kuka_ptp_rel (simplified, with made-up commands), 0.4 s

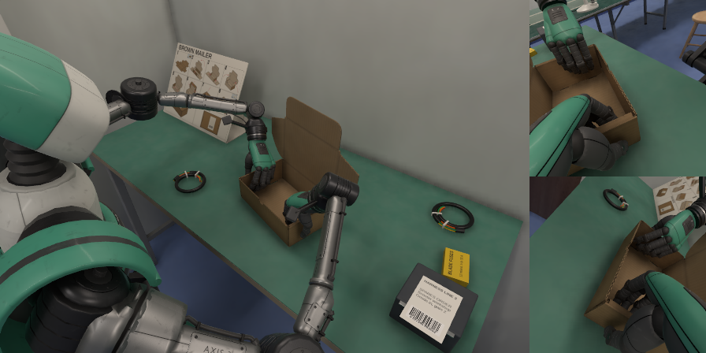R joints 61 39 -45 94 87 -84 -48, 513 -113 40, -2 -3 -100, 1 100 -3, 27, tips 15 27 124, 21 69 125, 4 71 125, -13 69 122, -28 69 110. L joints 100 34 -104 68 137 -79 -61, 510 116 34, -39 6 -92, 6 100 3, 3, tips 16 -41 123, 22 -60 124, 5 -60 124, -12 -59 121, -27 -59 109. Torso joints 186. Base. Camera 150 -533 668, 42 65 -63, 82 -57 -5

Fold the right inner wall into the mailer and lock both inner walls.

R: PTP_REL {A1 3.24, A2 -4.23, A3 -0.85, A4 -9.90, A5 4.48, A6 -6.76, A7 -1.88}
R: GRIP(7.5)
R: SET_thumb({thumb_x 0.2, thumb_y 5.1, thumb_z -1.0})
R: SET_index({index_x 0.0, index_y -4.2, index_z -0.2})
R: SET_middle({middle_x 0.0, middle_y -4.3, middle_z 0.1})
R: SET_little({little_x -0.1, little_y -2.9, little_z -0.5})
L: PTP_REL {A1 0.06, A2 0.04, A3 -0.01, A4 0.19, A5 -0.04, A6 0.08, A7 0.13}
L: GRIP(0.0)
